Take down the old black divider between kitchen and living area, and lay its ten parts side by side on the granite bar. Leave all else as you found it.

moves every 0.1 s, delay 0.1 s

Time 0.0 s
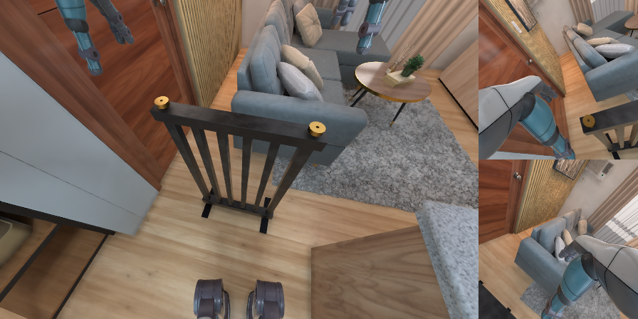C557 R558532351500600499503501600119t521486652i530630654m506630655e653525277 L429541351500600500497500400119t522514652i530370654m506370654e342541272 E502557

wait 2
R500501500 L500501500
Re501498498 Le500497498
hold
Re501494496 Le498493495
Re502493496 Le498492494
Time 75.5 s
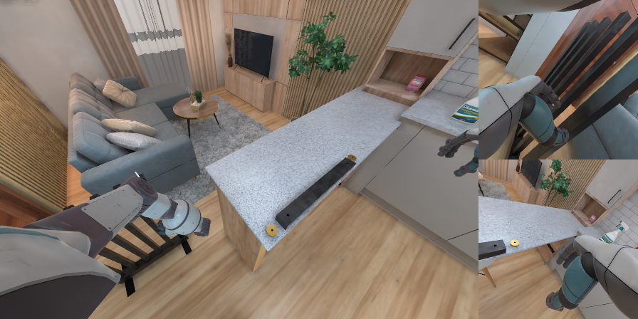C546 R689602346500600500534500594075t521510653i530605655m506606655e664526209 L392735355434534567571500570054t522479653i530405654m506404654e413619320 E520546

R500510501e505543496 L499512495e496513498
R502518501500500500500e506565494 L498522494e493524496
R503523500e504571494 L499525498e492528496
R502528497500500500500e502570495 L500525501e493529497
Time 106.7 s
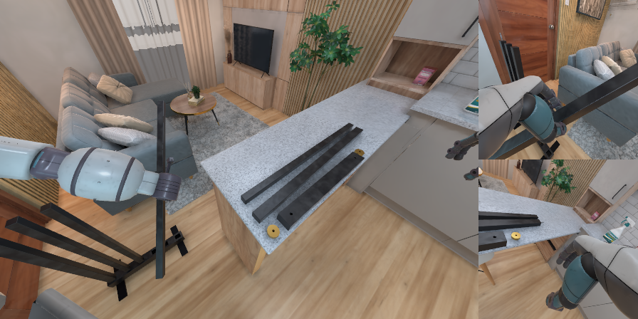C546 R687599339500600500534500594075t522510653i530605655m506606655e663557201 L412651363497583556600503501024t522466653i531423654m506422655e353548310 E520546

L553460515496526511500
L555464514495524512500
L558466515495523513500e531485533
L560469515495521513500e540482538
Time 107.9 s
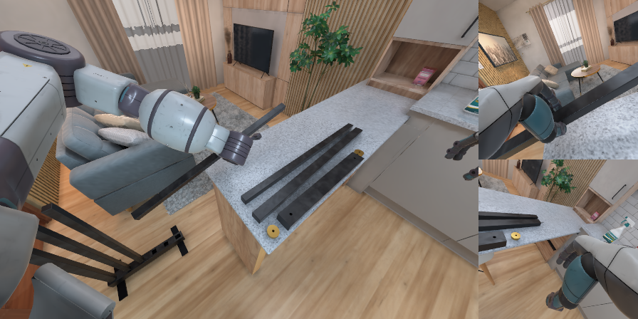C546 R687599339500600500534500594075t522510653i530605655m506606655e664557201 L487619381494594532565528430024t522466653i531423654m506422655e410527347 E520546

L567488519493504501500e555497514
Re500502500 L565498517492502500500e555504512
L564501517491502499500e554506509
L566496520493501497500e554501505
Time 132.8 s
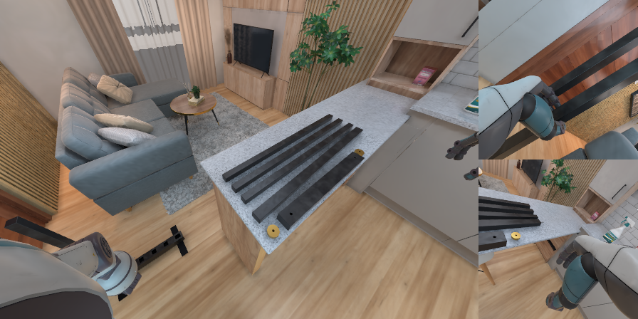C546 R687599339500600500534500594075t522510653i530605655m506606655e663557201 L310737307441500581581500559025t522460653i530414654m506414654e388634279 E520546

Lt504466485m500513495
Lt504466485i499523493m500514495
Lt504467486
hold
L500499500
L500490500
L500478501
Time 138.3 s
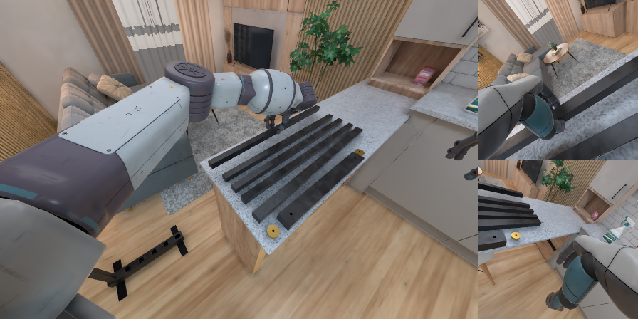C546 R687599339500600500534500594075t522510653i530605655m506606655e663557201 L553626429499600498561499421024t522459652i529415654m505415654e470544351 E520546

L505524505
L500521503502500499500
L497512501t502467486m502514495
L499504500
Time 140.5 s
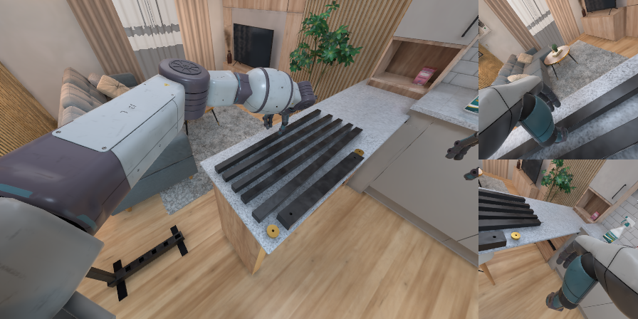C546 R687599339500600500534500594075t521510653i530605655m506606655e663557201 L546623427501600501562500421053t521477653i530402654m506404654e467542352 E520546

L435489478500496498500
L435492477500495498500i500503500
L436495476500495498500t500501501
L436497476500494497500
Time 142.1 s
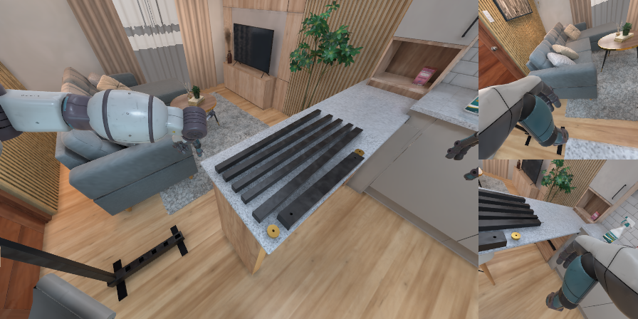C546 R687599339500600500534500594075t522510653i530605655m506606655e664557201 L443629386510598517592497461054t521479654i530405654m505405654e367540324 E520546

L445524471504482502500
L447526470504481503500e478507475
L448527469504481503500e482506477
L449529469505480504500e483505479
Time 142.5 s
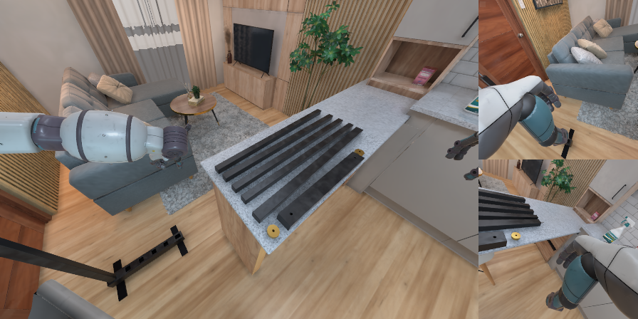C546 R687599339500600500534500594075t522510653i530605655m506606655e663557201 L417640373501597525599501490054t521479654i530405654m505405654e352545309 E520546

L450531469506480505500
L451532468506481506500
L453533468506481506500
L454534468507481506500
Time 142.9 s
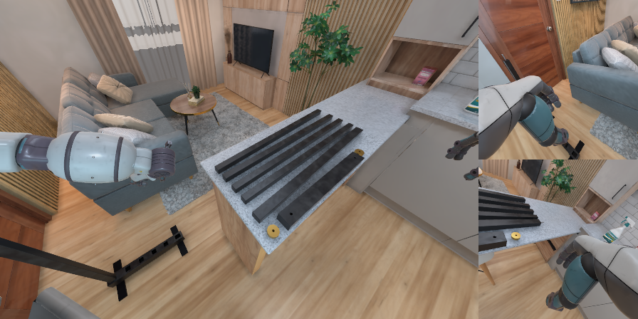C546 R687599339500600500534500594075t522510653i530605655m506606655e663557201 L398651362489594532599507514054t521479654i530405654m505405654e348547303 E520546

L455536467508482507500
L456537466509484508500
L457537466509485508500e502510501
L458538465510486508500
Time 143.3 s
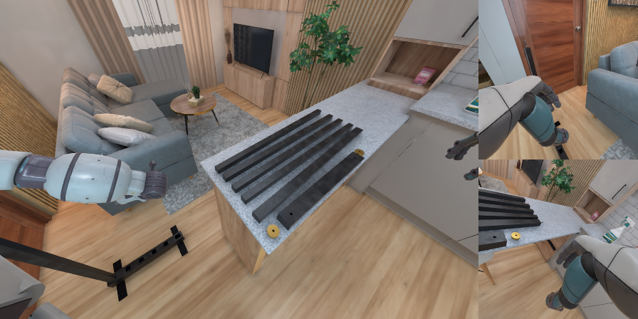C546 R687599339500600500534500594075t522510653i530605655m506606655e663557201 L376668346469587539590513542054t521479654i530405654m505405654e346552299 E520546

L459539466511488509500
L459540464511489509500
L460540463511490508500
L461540462512492508500
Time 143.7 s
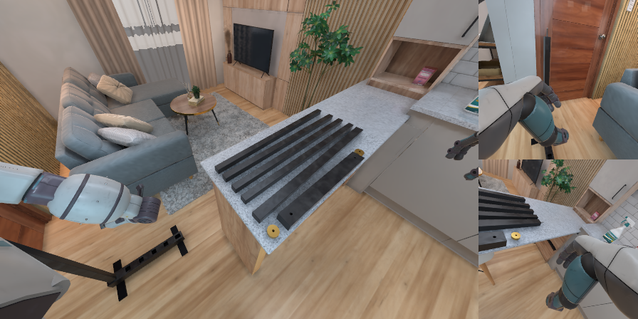C546 R687599339500600500534500594075t522510653i530605655m506606655e663557201 L358684332452575547580515558054t521479654i530405654m505405654e349560301 E520546

L461540462513494508500e512527507
L461540461513495507500e514530507
L462540461513496507500
L462540460513497506500
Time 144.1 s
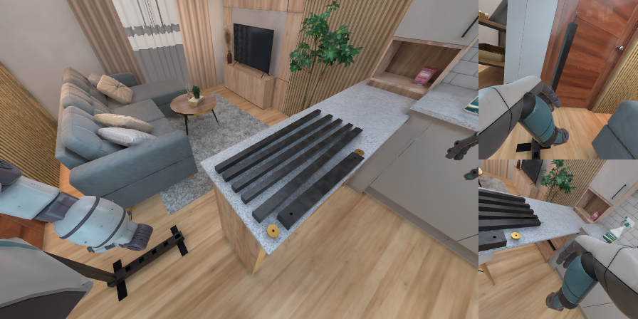C546 R687599339500600500534500594075t522510653i530605655m506606655e663557201 L343698319443561555575512565054t521479654i530405654m505405654e353570303 E520546

L461539460512497506500
L460538459512498505500
L461537459511499504500e515542489
L460536458509499503500e514541485
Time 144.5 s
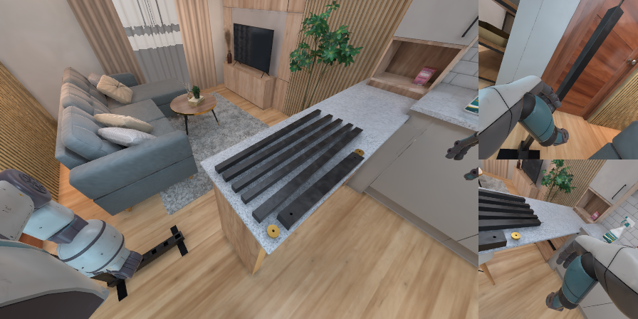C546 R687599339500600500534500594075t522510653i530605655m506606655e663557201 L324716300436542565572504569054t521479654i530405654m505405654e361592300 E520546

L460535460508499502500e513540481
L459532462505499501500
L460528467502499500500
L466521478
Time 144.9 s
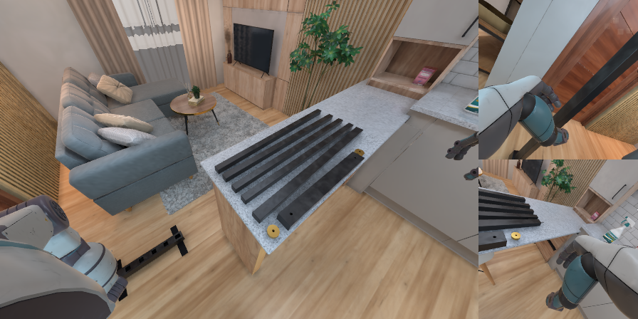C546 R687599339500600500534500594075t522510653i530605655m506606655e663557201 L309727287435534568572500569054t521479654i530405654m505405654e365604293 E520546

L475516490
L487509498
L495503500
L500500500
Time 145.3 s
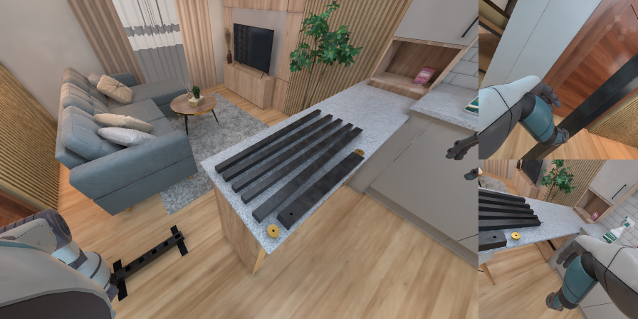C546 R687599339500600500534500594075t522510653i530605655m506606655e663557201 L300733282435534568572500569054t521479654i530405654m505405654e366611287 E520546

hold
L500501501501500501500
L495505506505502504500
L490509512509504508500
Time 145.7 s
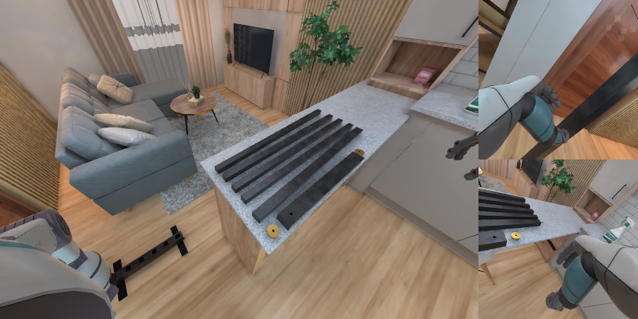C546 R687599339500600500534500594075t522510653i530605655m506606655e663557201 L299734283435531569573500569054t521479654i530405654m505405654e368614286 E520546

L486511517512506510500
L485510518513507511500
L486508516512507511500
L489507513510505509500
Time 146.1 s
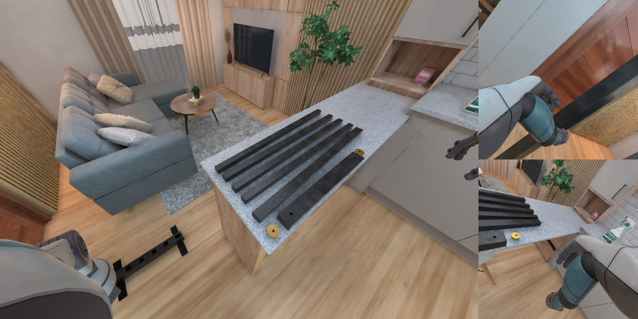C546 R687599339500600500534500594075t522510653i530605655m506606655e663557201 L293737291439509579579500561054t521479654i530405654m505405654e379631274 E520546

L493504509507503506500t500496499i500503500m500503500
Lt500493499i500506500m500506500
Lt500490499i500509500m500509500
L499500500500500500500t500489500i500511500m500511500
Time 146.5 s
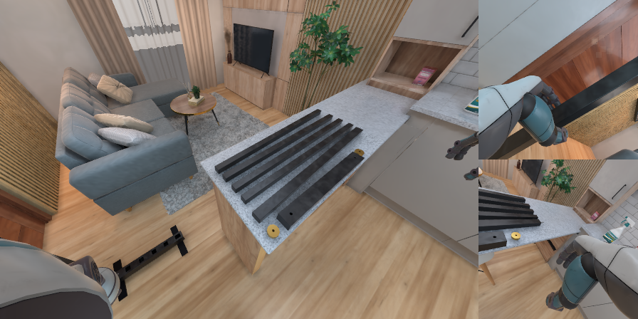C546 R687599339500600500534500594075t522510653i530605655m506606655e663557201 L292737293441501581581500559043t521473653i530410654m505410654e386638264 E520546

Lt500491500i500511500m500498500
Lt500502500i500501500m501500500
Lt501488497i500507498m501504498
Lt502473492i499516495m501511497
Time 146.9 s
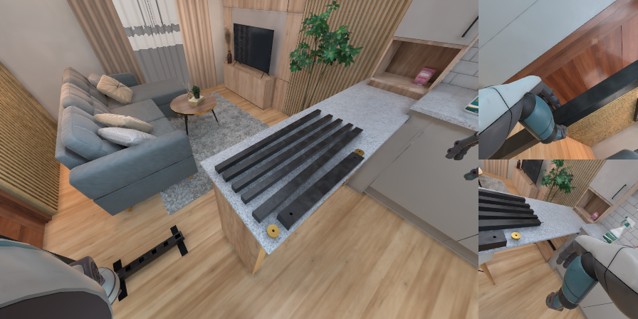C546 R687599339500600500534500594075t522510653i530605655m506606655e663557201 L292737293441500581581500559039t521472653i530414655m506412654e386639264 E520546

Lt504462487i499523492m500513496
hold
Lt504463487i500525492m500514496
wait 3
L500489501
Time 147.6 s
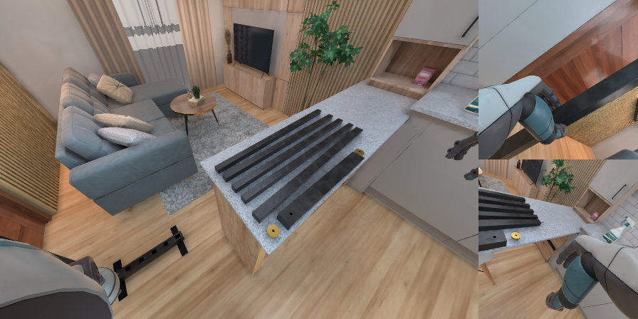C546 R687599339500600500534500594075t522510653i530605655m506606655e663557201 L292737293441501581581500559034t522469653i530415654m506414654e386638264 E520546

L500478501
L499467503
L502463503
L513461511499500501500
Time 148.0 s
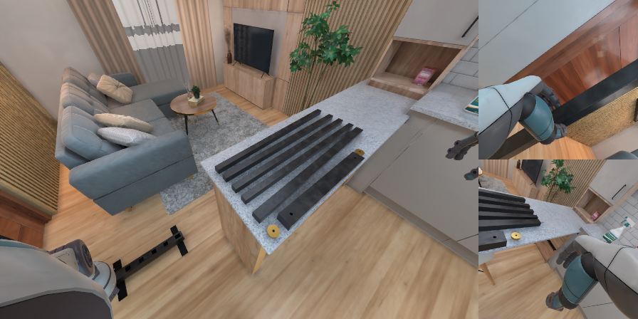C546 R687599339500600500534500594075t522510653i530605655m506606655e664557201 L292729293441501580580500559034t521469653i530415654m506414654e375624279 E520546

L525462521498499500500e480457541
L538464531493497499500
L544463538487496498500
L546462541483495497500
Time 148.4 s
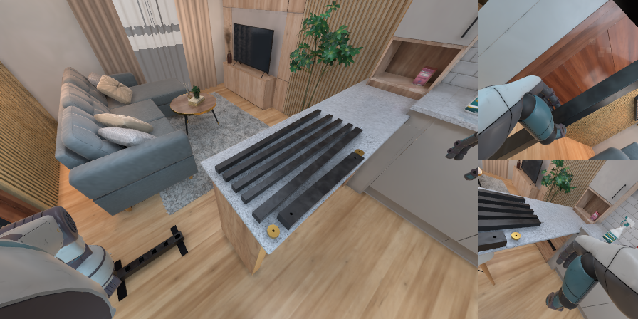C546 R687599339500600500534500594075t522510653i530605655m506606655e664557201 L302716300439507579579502561034t520469653i530415654m506414654e368609292 E520546

L545462542481495495500
L545462541481497494500
L545462541481498493500e477448505
L544461541481500492500
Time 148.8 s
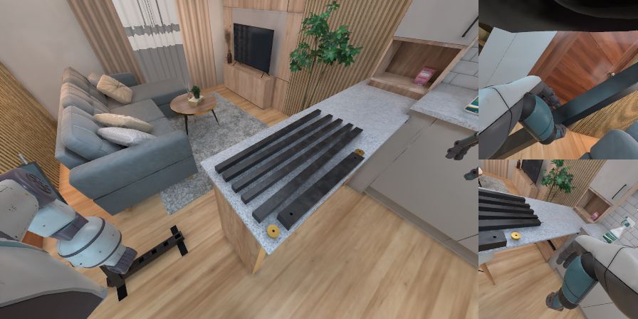C546 R687599339500600500534500594075t522510653i530605655m506606655e664557201 L323701318435535567575515565034t520469653i530416654m506414654e357580303 E520546

L543461542482503491500
L543461541483506491500
L543462540483508491500
L543462540484511492500
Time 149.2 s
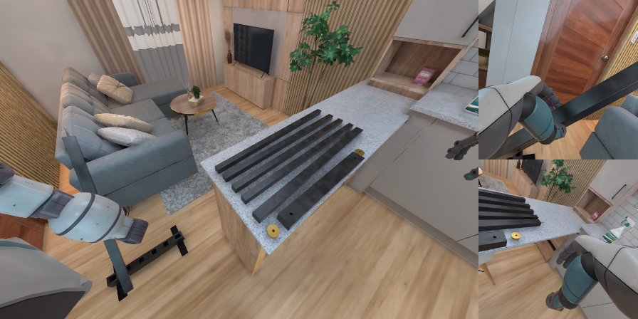C546 R687599339500600500534500594075t522510653i530605655m506606655e664557201 L339688332442558557578521559034t520469653i530416654m506414654e351566302 E520546

L543462540486513492500
L544463539487516492500
L545464538488518493500t507463487
L545465538489519494500e495482496
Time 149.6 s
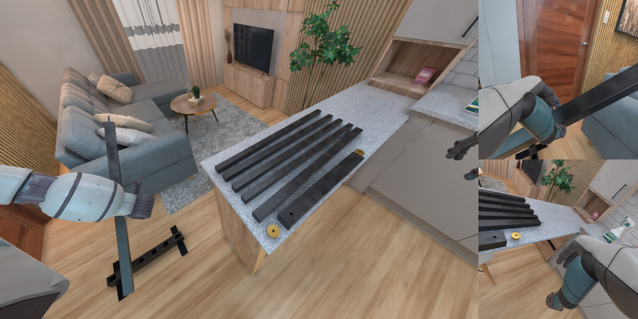C546 R687599339500600500534500594075t522510653i530605655m506606655e664557201 L360673350462578549591521536034t521469653i530416654m506414654e344553296 E520546

L546465538489520494500e497486497
L547466538489521495500e498489498
L547467537490521496500
L548468537491521496500
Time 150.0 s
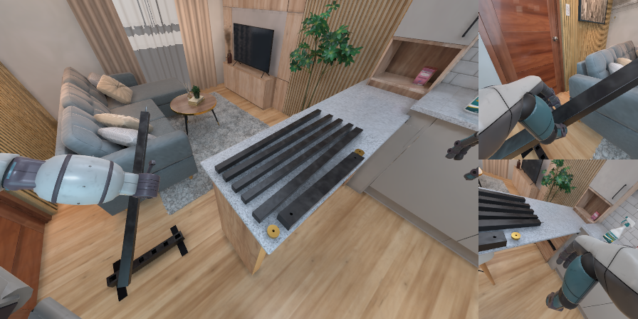C546 R687599339500600500534500594075t522510653i530605655m506606655e663557201 L380660365481588543598518506034t523469653i530416654m506415654e344548296 E520546

L549470536491521497500
L551470535491521498500
L552471535491520498500e513493520
L552473535492519499500e518491526
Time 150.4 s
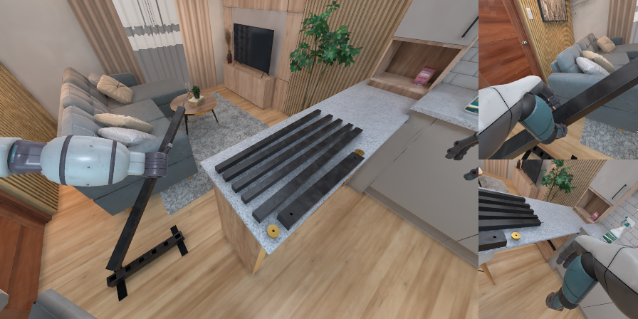C546 R687599339500600500534500594075t522510653i530605655m506606655e664557201 L398650378494594534597514479034t523469653i530416654m506415654e346547300 E520546

L553474535492518500500
L554475533492516500500t503462487
L555476533493515500500
L556477533494515501500
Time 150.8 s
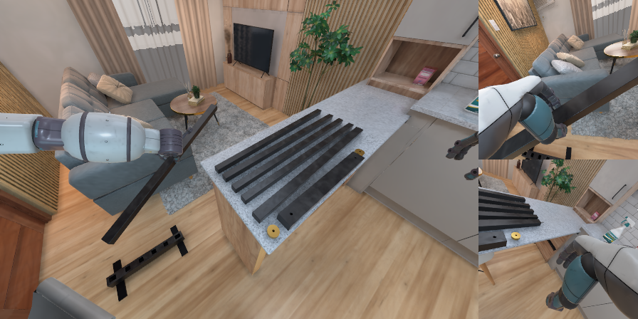C546 R687599339500600500534500594075t522510653i530605655m506606655e663557201 L421640391501598522588509454034t523469653i531416654m506415654e355543312 E520546

L557479531494514501500e536491535
L558480531494513501500e541490536
L559481531494511501500e545490536
L559484529495510501500e547492534
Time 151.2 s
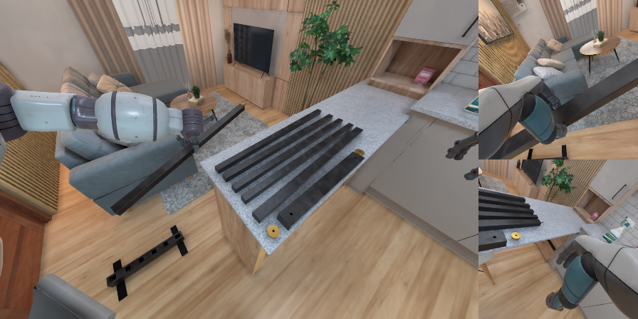C546 R687599339500600500534500594075t522510653i530605655m506606655e664557201 L448631406503599511576505435034t522469653i531416654m506415654e375539331 E520546

L560484529496510501500e548493531
L560485528496509502500e551494529
L560487528497507502500e555495528
L561490527498506501500e557496525
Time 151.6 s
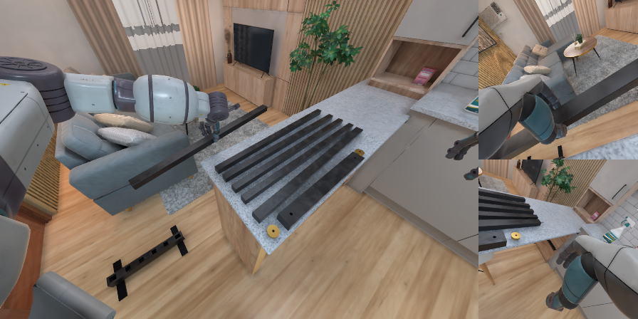C546 R687599339500600500534500594075t522510653i530605655m506606655e663557201 L469626416501600503567502426034t522469653i531416654m506415654e391538340 E520546

L562491526498505501500
L563491525499503500500
L562495524500502500500
L562497524
